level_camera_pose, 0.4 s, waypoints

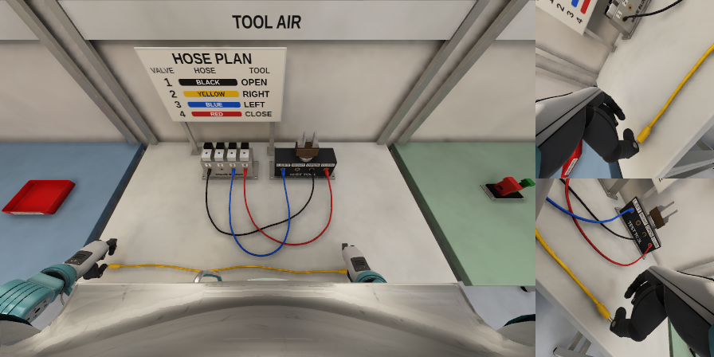R 246 592 88, 26 97 2, -3 -1 100, 12, tips 18 28 106, 17 66 107, 6 44 74. L -487 592 104, -26 97 3, -8 1 -100, 11, tips 17 -29 106, 17 -66 108, 6 -43 74. Base. Head 0 56. Camera 635, 0 82 57, 100 0 0
R561648272526597502497499600012t500500500i500500500m500500500 L378648276474597503492501400011t500500500i500500500m500500500 B500500500 E500500

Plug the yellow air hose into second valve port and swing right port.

R563649269527596499502500600011t500501499i501500500 L375649273473596501497500400011
